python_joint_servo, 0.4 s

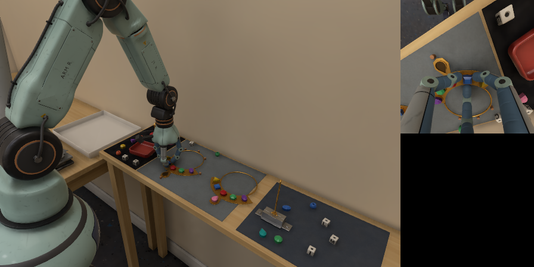R joints -21 24 125 -8 23 -29, 353 139 19, 1 -1 -100, 54 84 0, 22, tips 0 -20 146, 17 10 146, -15 8 146. Torso joints 286. Camera 93 -640 608, 39 77 -50, 89 -45 0
arm.servo_j([-0.365, 0.424, 2.188, -0.138, 0.408, -0.508])
arm.gripper.move(0.022)
arm.move_thumb(0.000, -0.020, 0.146)
arm.move_index(0.017, 0.010, 0.146)
arm.move_middle(-0.015, 0.008, 0.146)
torso.move(0.286)

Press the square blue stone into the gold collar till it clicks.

arm.servo_j([-0.361, 0.389, 2.184, -0.106, 0.448, -0.542])
arm.gripper.move(0.010)
arm.move_thumb(0.000, -0.013, 0.146)
arm.move_index(0.011, 0.006, 0.147)
arm.move_middle(-0.010, 0.006, 0.147)
